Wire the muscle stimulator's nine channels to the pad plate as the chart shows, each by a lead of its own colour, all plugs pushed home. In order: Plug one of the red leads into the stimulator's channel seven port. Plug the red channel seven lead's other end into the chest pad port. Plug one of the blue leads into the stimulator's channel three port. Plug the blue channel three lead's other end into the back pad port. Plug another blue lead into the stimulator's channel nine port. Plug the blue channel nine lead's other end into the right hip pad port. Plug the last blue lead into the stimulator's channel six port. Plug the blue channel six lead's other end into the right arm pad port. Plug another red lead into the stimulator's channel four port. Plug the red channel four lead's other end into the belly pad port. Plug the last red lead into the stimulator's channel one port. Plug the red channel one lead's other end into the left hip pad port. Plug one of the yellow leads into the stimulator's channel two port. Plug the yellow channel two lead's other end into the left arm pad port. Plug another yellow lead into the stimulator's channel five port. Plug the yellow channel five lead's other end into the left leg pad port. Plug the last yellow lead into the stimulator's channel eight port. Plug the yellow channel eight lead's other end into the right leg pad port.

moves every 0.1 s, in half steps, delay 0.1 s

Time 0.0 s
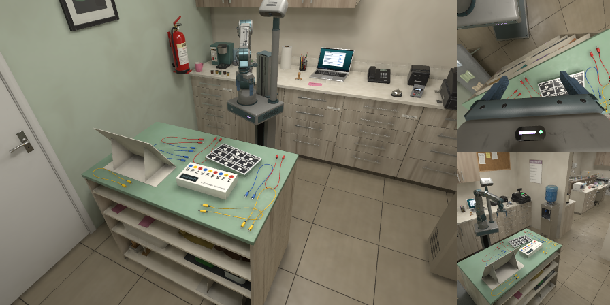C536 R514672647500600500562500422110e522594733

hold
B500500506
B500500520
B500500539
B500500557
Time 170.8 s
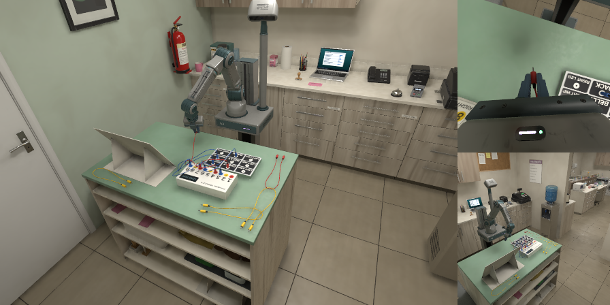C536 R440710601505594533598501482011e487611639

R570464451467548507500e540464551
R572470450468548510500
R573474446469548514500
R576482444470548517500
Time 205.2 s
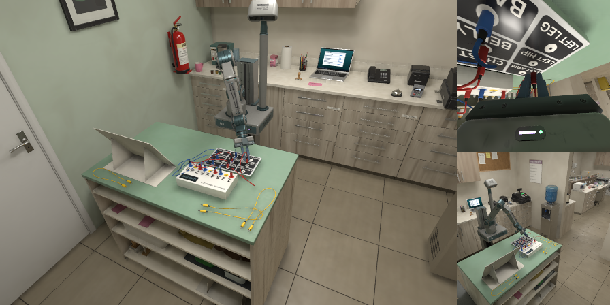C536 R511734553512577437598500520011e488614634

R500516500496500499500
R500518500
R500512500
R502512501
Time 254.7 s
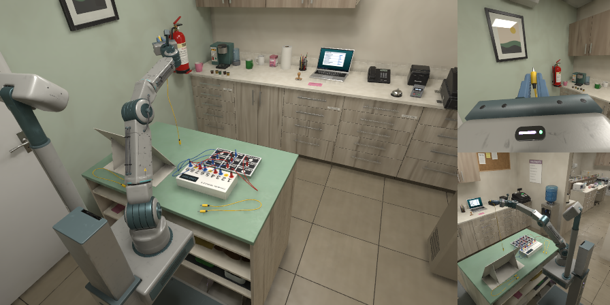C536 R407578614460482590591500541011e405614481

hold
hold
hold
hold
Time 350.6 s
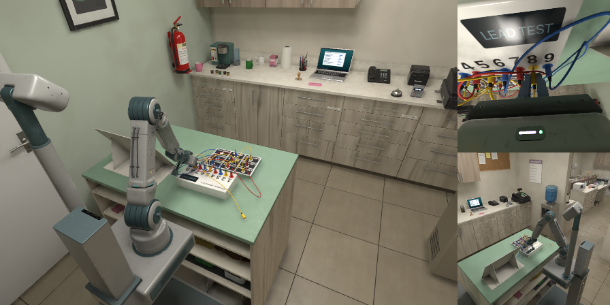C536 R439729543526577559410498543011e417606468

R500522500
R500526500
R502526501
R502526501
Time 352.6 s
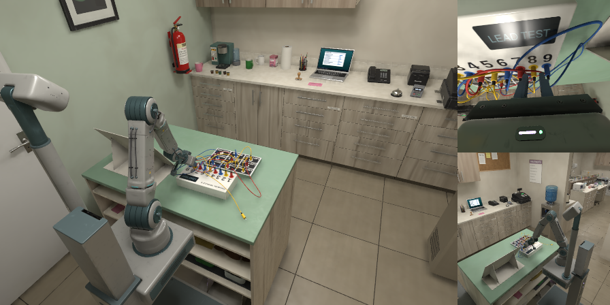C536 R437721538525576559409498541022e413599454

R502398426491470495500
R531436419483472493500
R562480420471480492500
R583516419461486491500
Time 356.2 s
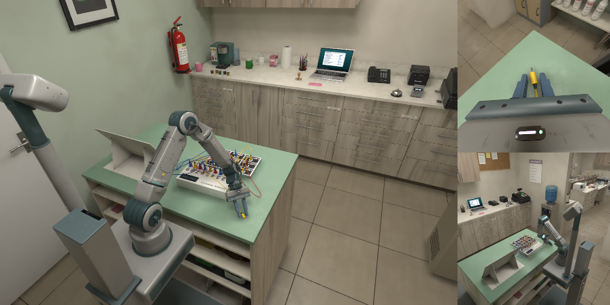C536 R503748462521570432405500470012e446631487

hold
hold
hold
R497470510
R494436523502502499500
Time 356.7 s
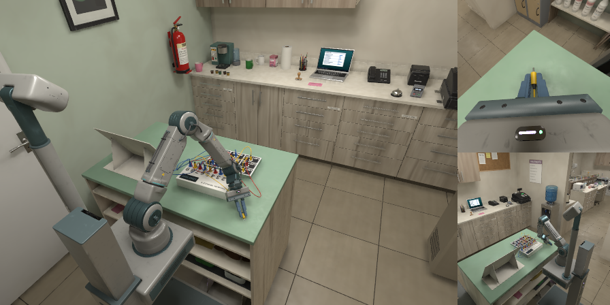C536 R503748462521570432405500470011e446630486

R492406537509506490500
R488402544516512482500
R486396556522518473500
R482392565527522470500
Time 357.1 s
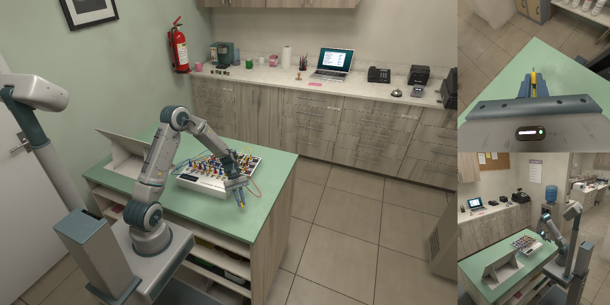C536 R501730469524574437404510476011e436617477

R478394579531522469500
R478400587531524469500
R477420595531524469500
R475438603533524472500
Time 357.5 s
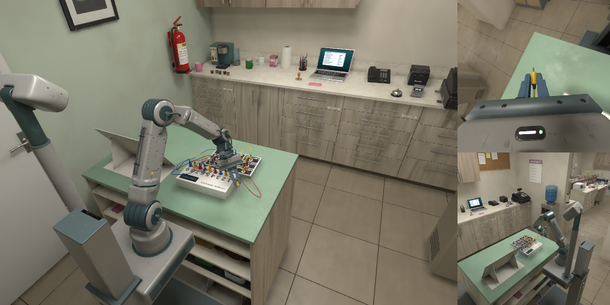C536 R497709486531580448406535496011e425608469

R474460607535526472500
R473476611537528471500
R473492619539528473500
R470498631538526475500
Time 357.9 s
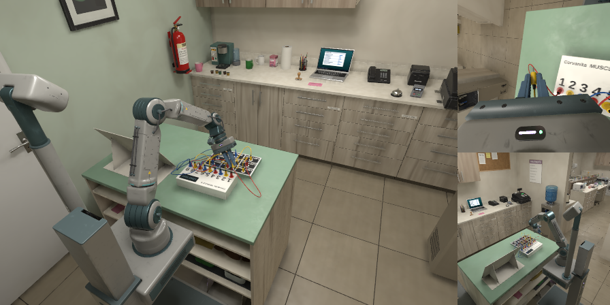C536 R492702507540583461417551523011e419609472

R468502634540526476500
R468502636542528476500
R466502636541528478500
R468502636541526480500
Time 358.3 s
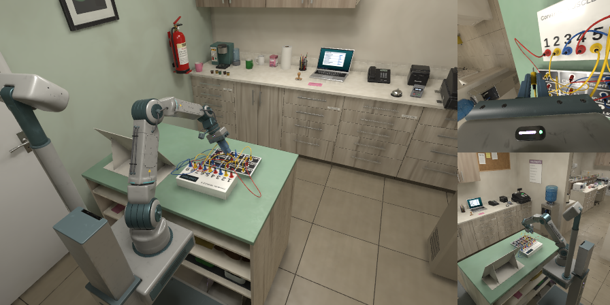C536 R486702534548584476433553552011e414616483

R468502636542526483500e467552559
R468502634544526483500
R470504629546526484500
R472512621546526486500
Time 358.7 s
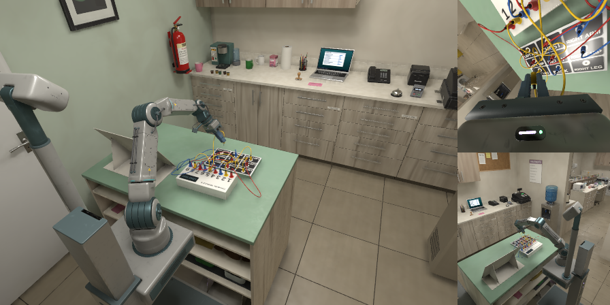C536 R480702562555583490452542577011e408627494

R477532604545524488500
R482560586544522490500
R490592559543522489500
R494608538542520491500
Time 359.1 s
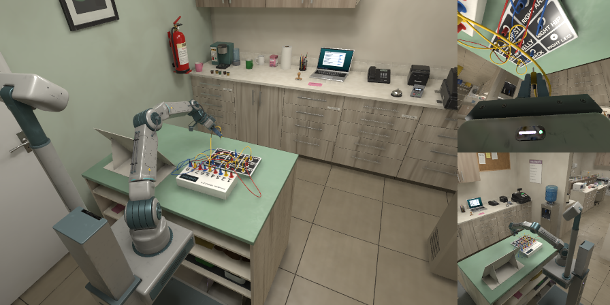C536 R476710582562578505469519593011e403640503

R499600518533516495500
R500578508524510496500
R501562502
R500554500504502499500
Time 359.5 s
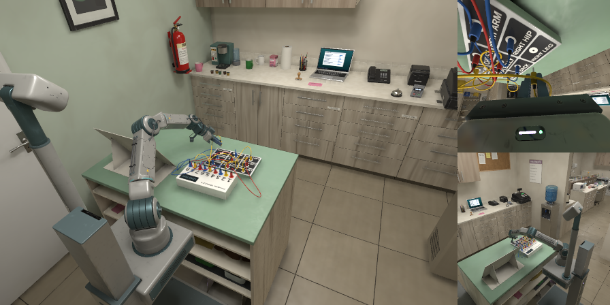C536 R475729586566574514479500598011e397649508

R500534500
hold
hold
hold
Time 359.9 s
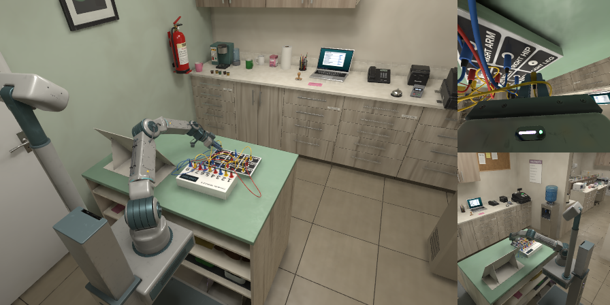C536 R475734586566573514480500598011e397652509

hold
R500508500498500501500
R500516500497500503500
R502518501497500503500
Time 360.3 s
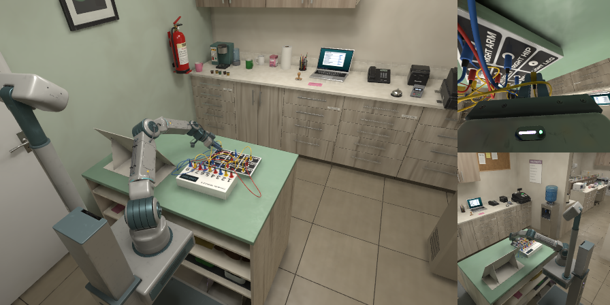C536 R475736586566574513480501598011e398653509

R502512501
R500512500
R500516500
R500522500
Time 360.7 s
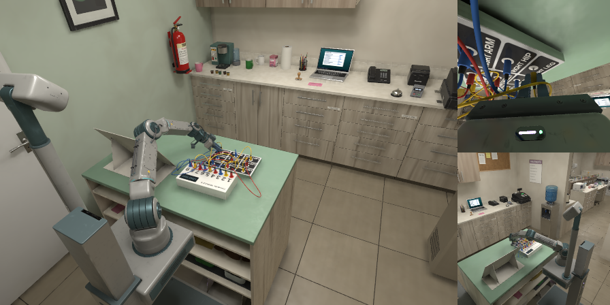C536 R475738586565575513480501598011e398654510

R501526498
R501526498
R500526500
R500520500
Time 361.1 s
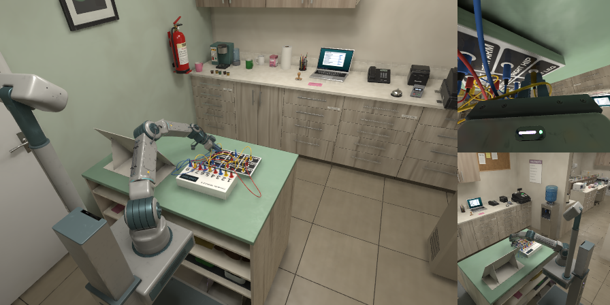C536 R475741586566574513480501598011e398656510

R501506498
R501502498
R501496498
hold
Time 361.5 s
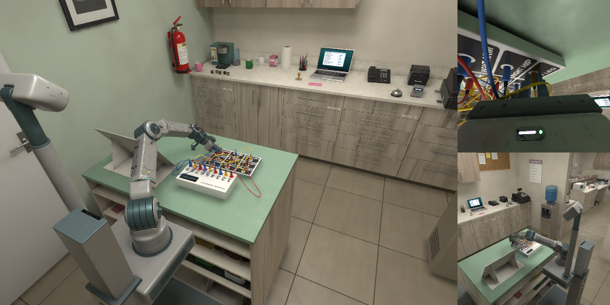C536 R475741586565575513480501598011e398656510

hold
R501496498500500500510
hold
hold
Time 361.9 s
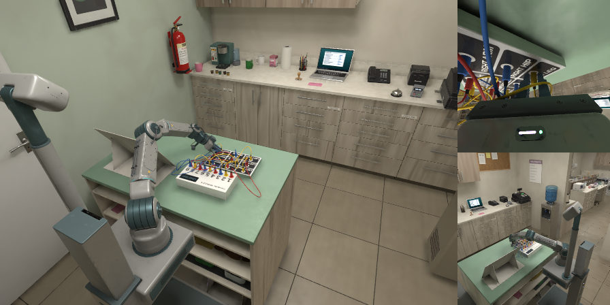C536 R475740586565575513480501598021e398655510

hold
R496496501
R480470497
R463438492499500502507
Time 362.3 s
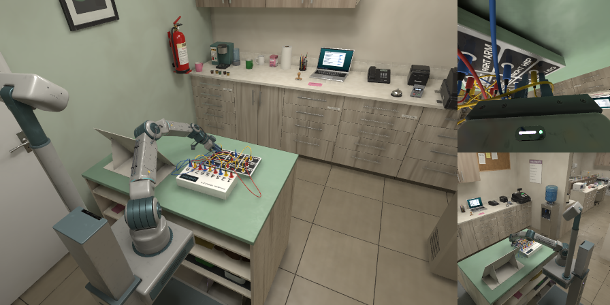C536 R474738586565575513480501598021e397654509

R446406487498500508500
R435386486498500516509
R429370486498500522500
R430370476495500526510
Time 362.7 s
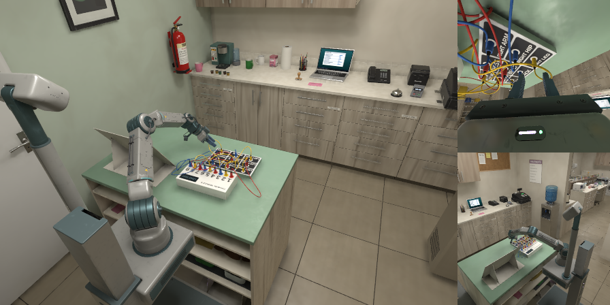C536 R462717583558581512480500598037e395637501

R433378467494500529500
R429384457493500531509
R426390446493500531500
R431398443492500529504
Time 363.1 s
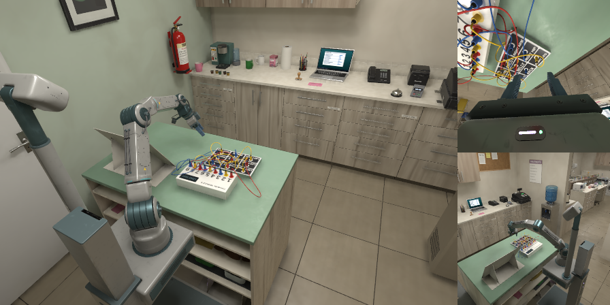C536 R448694575541591509480499598056e398621488

R445418451494500523500
R458442465495502517500
R476470481
hold
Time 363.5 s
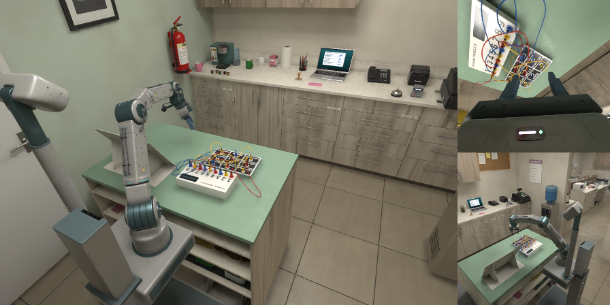C536 R439681568529595506480500598060e399614480

R501500498499500502500
hold
hold
R500500500
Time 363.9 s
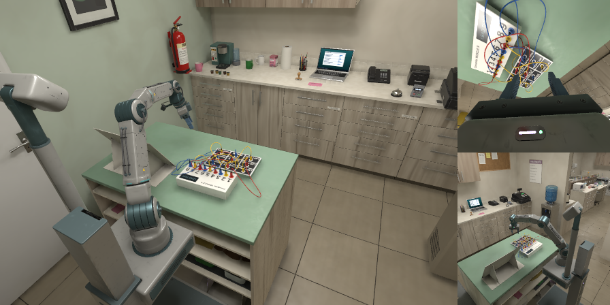C536 R439681568529596506480500598060e399614479

hold
hold
hold
hold
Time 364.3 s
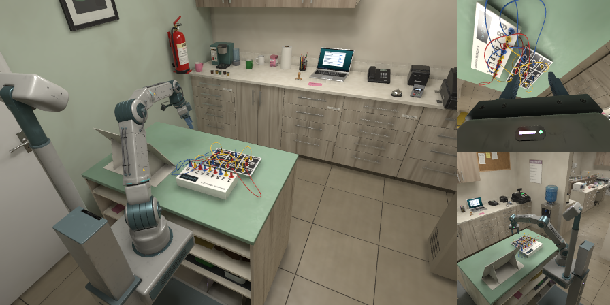C536 R439681568529596506480500598060e399614479

hold
hold
hold
hold
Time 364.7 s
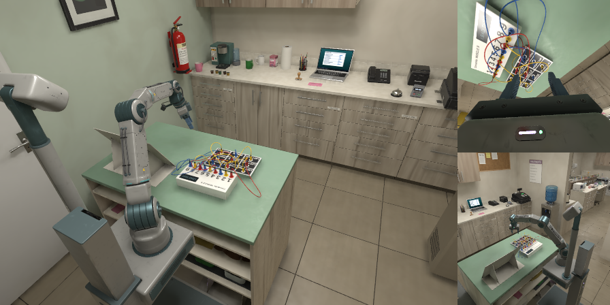C536 R439681568529596506480500598060e399614479

done
